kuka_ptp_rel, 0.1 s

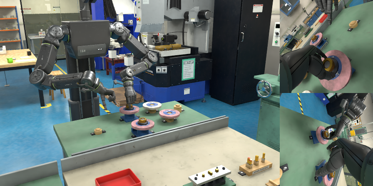R joints 28 33 -46 102 70 -64 -78, 452 -50 996, 37 15 -92, -37 93 0, 50, tips 12 -4 104, 13 82 105, 5 36 62, -9 34 55, -18 33 50. L joints 23 46 -69 121 8 -64 58, 382 107 941, -2 0 -100, -95 31 2, 32, tips 13 -9 105, 12 -70 105, 6 -37 62, -8 -34 55, -18 -33 50. Torso joints 915. Base. Camera 1716 -663 1498, -80 52 -30, 55 84 -2

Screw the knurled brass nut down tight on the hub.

R: GRIP(50.7)
L: PTP_REL {A1 0.32, A2 0.03, A3 -0.24, A4 0.01, A5 0.19, A6 -0.32, A7 0.46}
L: GRIP(32.3)
